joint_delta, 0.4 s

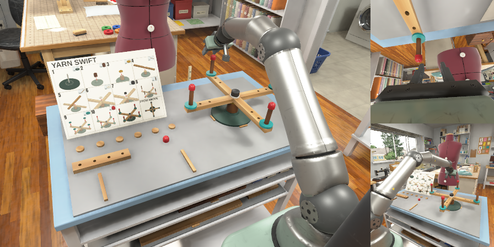R joints 5 47 -13 61 29 31 -25, 839 -143 246, 70 -4 -71, 7 100 2, 42. Torso joints 507. Base. Camera -119 446 714, 70 -36 -62, -42 -91 5

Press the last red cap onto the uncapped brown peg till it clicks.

R298387367706429465696504 B500500500
